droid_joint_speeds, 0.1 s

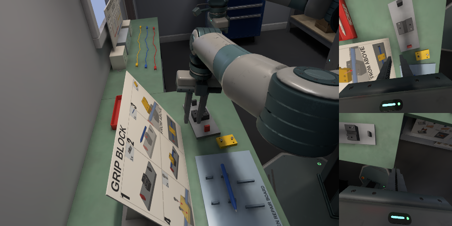R joints 100 34 -85 112 102 -97 -120, 536 -133 151, 0 0 -100, 32 -95 0, 3. L joints 108 44 -104 114 -88 82 -5, 588 226 104, 16 4 -99, -95 -27 -16, 30. Torso joints 604. Base. Camera 498 778 597, 22 -74 -64, -97 -21 -9

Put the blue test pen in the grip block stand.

[0.00, 0.00, 0.00, 0.00, 0.00, 0.00, 0.00, 1.00, 0.05, 0.53, 0.01, 0.31, 0.14, 0.14, -0.21, 0.77, 0.000, 0.000, 0.000, 0.00]
